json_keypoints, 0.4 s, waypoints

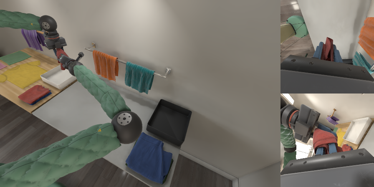R 786 83 526, 34 94 -8, 61 -29 -74, 11. L 797 125 504, -3 -8 -100, 94 -34 0, 28. Base. Camera 288 -693 1011, 66 26 -70, 45 -89 9
{"right": {"points": [744.7, -29.2, 535.9, 776.2, 87.6, 537.4, 795.1, 78.7, 514.4]}, "left": {"points": [800.9, 134.8, 624.0, 819.7, 116.5, 504.4, 774.2, 133.0, 504.5]}, "base": [0.0, 0.0, 0.000]}

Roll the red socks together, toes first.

{"right": {"points": [742.4, -35.4, 536.7, 773.5, 81.5, 538.4, 792.7, 72.5, 515.2]}, "left": {"points": [800.7, 134.3, 624.0, 817.0, 117.0, 504.4, 776.8, 131.6, 504.5]}}
